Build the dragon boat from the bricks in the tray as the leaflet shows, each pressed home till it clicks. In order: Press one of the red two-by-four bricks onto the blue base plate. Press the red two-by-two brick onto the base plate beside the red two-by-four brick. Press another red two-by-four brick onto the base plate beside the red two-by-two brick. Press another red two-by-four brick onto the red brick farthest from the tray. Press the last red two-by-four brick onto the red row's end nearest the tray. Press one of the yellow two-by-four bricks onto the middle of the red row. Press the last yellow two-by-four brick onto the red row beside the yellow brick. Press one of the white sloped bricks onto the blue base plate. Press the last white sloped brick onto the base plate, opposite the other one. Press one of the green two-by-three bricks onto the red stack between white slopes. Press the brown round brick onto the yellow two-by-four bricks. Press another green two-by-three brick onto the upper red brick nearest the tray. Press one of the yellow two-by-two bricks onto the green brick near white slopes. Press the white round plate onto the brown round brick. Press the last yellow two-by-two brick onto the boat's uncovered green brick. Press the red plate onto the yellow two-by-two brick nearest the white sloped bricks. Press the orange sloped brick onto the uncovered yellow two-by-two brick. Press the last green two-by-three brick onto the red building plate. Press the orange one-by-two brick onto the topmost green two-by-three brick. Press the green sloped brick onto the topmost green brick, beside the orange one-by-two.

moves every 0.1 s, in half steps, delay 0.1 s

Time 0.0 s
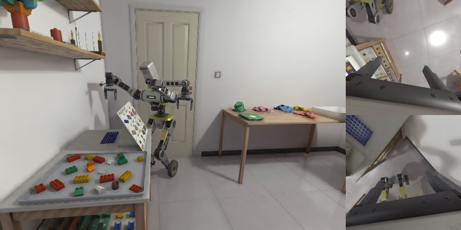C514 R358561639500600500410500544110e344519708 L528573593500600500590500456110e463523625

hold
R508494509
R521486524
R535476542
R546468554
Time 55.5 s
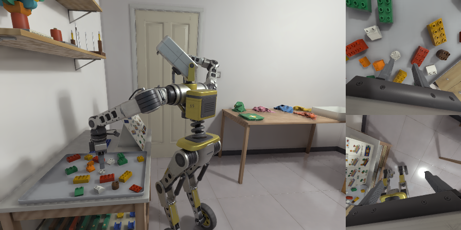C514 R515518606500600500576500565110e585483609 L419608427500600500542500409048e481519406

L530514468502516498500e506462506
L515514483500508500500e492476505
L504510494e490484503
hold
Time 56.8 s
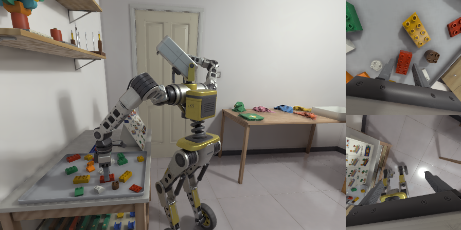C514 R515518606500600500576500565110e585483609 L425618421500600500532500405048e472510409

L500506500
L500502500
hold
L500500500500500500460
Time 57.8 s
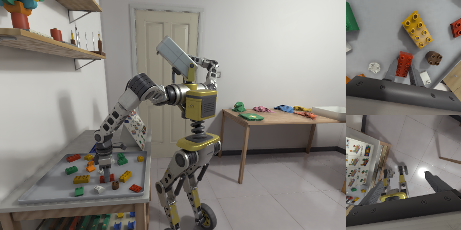C514 R515518606500600500576500566110e585483609 L425619421500600500532500405030e472511409

L496476504500498500500
L481470513500492500500
L460470527500486498500
L439474546500478498500
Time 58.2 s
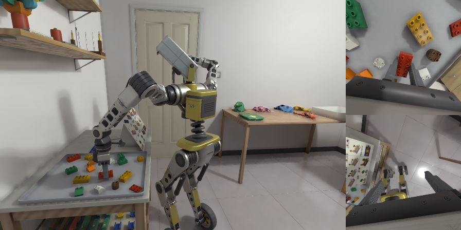C514 R516518606500600500576500566110e585483609 L421613424500600500537500407030e471508410

L425478563500470500500e439516510
L423484575500466502500e435522512
L428488583500464502500e431524517
L438490590500462500500e428524523
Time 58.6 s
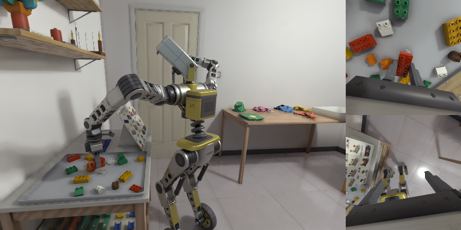C514 R515518606500600500576500566110e585483609 L405610440500600500558500419030e457512413

L445492596500462500500e430526527
L453494599500462500500e434528529
L461496602500462500500e436532534
L467498604500462502500e435538540
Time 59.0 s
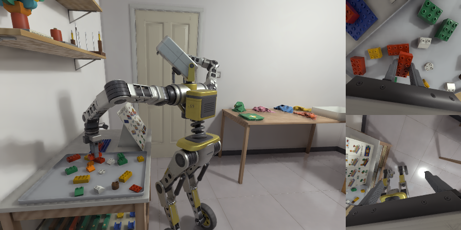C514 R515518606500600500576500565110e585483609 L395608461501600500579499438030e442518419

L471500606500462502500
L472498608500462502500
L476498609500462500500
L478500609500462500500
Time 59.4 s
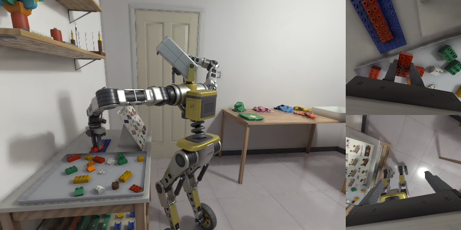C514 R515518606500600500576500566110e585483609 L389608485500600500593500463030e428527430

L479502607500462500500
L477502607500462500500
L475502606500462502500e454528581
L473504604500462502500e460526587
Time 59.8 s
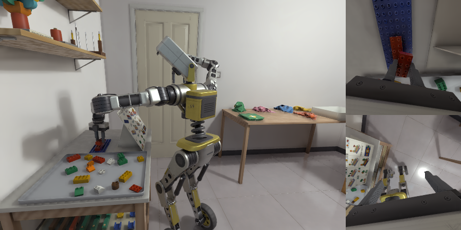C514 R515518606500600500576500566110e585483609 L384609508500600499600499491030e417536447

L469506600500464502500e468524588
L472512580500470500500e476526581
L478514559502478500500
L488526531502488502500
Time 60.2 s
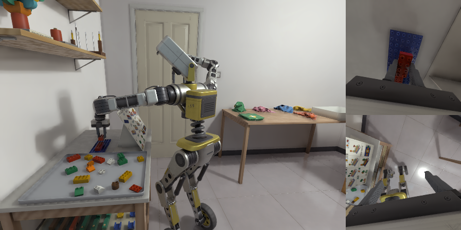C514 R515518606500600500576500566110e585483609 L378611526501600499599500513030e411541464

L495534510
L500528500500500500500
L500514500
hold
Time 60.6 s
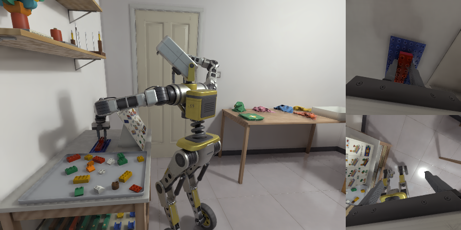C514 R515518606500600500576500566110e585483609 L377616527500600500599500515030e411543466

hold
L500500498
hold
hold
hold
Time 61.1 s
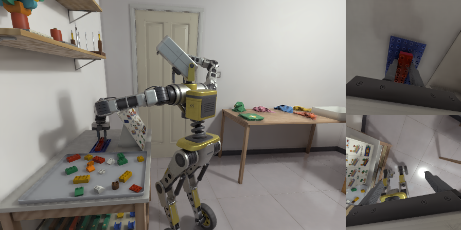C514 R515518606500600500576500566110e585483609 L377616527500600500599500515030e411543466

hold
L500504498
L500508496
L500510496502500502500
L500512498
L502518500500500500500
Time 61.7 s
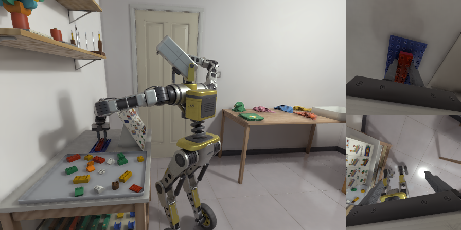C514 R515518606500600500576500566110e585483609 L377618526499600500599501515030e412544465

L502524500498500498500
L504536496
L506542494498500498500
L506544494
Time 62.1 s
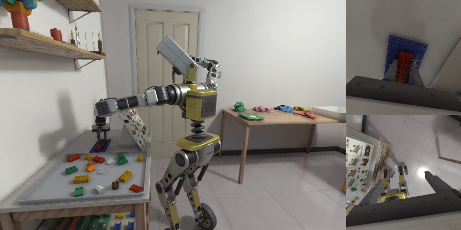C514 R516518606500600500576500566110e585483609 L377619526499600500599501515030e412545466

L506546494
hold
hold
L504524496
L502506498498500498514
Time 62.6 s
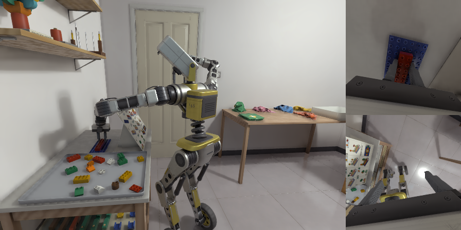C514 R516518606500600500576500565110e585483609 L377619526499600500599501515030e412545466

L500502500
L500500500
hold
hold
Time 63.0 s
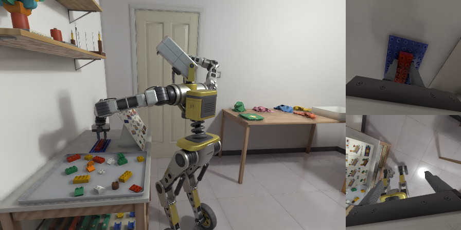C514 R515518606500600500576500565110e585483609 L377619526500600500599500515039e412544466

L502502500500500500500
hold
hold
hold
L498486500
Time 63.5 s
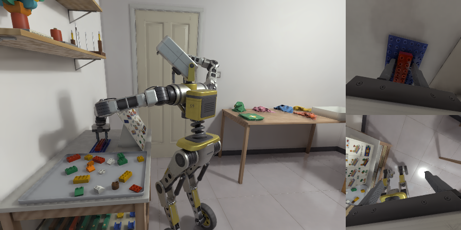C514 R515518606500600500576500566110e585483609 L377619526500600500599500515044e412544466

L498472496500502500500
L493462481500508500500
L487460461500514500500
L478464434500524500500
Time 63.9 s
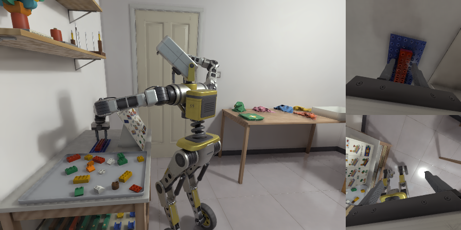C514 R515518606500600500576500566110e585483609 L376613524500600500599500511044e412541461

L474472416500534500504
L470482406500538500500
L471490404500538500500
L471494404500538498500
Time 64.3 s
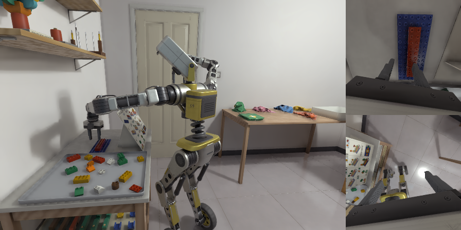C514 R515518606500600500576500566110e585483609 L371608505499600500599501486048e416537449

L468496406498538498500
L468500406498538500500
L470502406500538500500
L472504410500536500500
